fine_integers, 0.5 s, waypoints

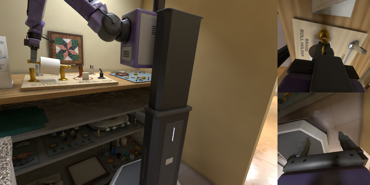R 199 -242 420, 0 0 -100, 0 -100 0, 94. L 441 577 992, -1 14 -99, 100 8 0, 15. Base. Camera -612 475 1082, 83 -49 -27, -49 -87 7
19917,-24159,42035,31414,-1,-4,9400,44100,57734,99217,-20636,-22335,-1444,1482,0,0,0

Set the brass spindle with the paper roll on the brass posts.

19911,-24167,42033,31416,-1,-1,9400,44054,57629,97845,-20675,-22368,-1397,8,0,0,-1
